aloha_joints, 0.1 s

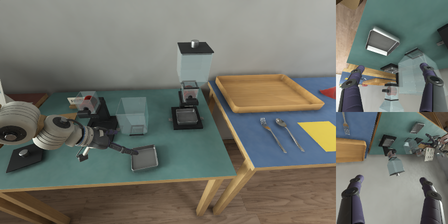R joints 67 120 -42 115 -35 47 24, 338 -439 441, 69 56 -46, -47 83 31, 126, tips 0 -74 146, 0 74 147. L joints 103 44 -124 113 -23 -12 15, 459 146 133, 41 -52 -75, 74 67 -5, 126, tips 0 73 146, 0 -73 147. Torso joints 453. Base. Camera 108 -6 590, 75 -4 -66, -6 -100 0
[1.801, 0.762, -2.157, 1.981, -0.394, -0.206, 0.254, 1.00, 0.000, 0.073, 0.146, 0.000, -0.073, 0.147, 1.166, 2.097, -0.739, 2.000, -0.619, 0.820, 0.411, 1.00, 0.000, -0.074, 0.146, 0.000, 0.074, 0.147, 0.453, 0.000, 0.000, 0.000]

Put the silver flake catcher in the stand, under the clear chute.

[1.730, 0.747, -2.166, 1.883, -0.302, -0.072, 0.047, 1.00, 0.000, 0.074, 0.146, 0.000, -0.073, 0.147, 1.167, 2.097, -0.739, 2.000, -0.619, 0.819, 0.411, 1.00, 0.000, -0.074, 0.146, 0.000, 0.074, 0.147, 0.453, 0.000, 0.000, 0.000]
